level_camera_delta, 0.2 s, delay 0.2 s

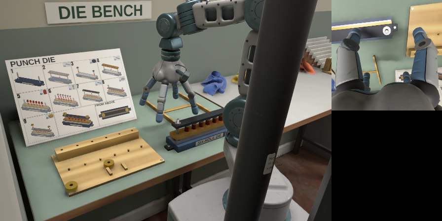R 24 394 833, 0 100 0, -95 0 30, 160, tips 0 -92 158, 94 0 157, 0 91 158, -95 0 157. Base. Camera 514, 2 44 90, 100 -4 0

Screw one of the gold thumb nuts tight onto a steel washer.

R496488496500501500483t500511499i486500500m500490500r514500500 B500500500
